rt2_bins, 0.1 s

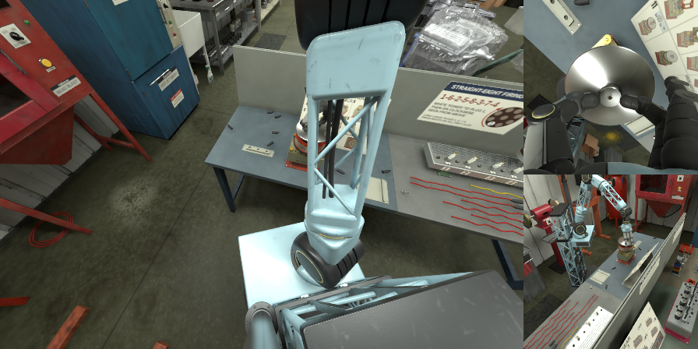R 564 -181 1063, 0 0 -100, 31 -95 0, 30, tips 0 -29 158, 30 98 175, 0 25 160, -30 94 176. Base. Camera 9 188 1615, 54 -12 -83, -22 -98 0

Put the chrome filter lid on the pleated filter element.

0 128 128 127 127 128 128 229 128 128 128 128 128 128 128 128 128 128 128 128 128 128 128
